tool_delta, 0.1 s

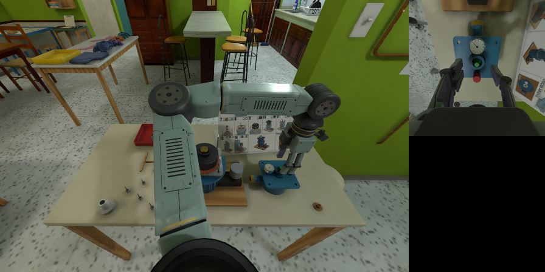R 284 451 349, 0 100 0, 0 0 100, 58. Base. Head 0 43. Camera 593, 0 68 73, 100 0 0

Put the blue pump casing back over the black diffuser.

R499501515 B500500500
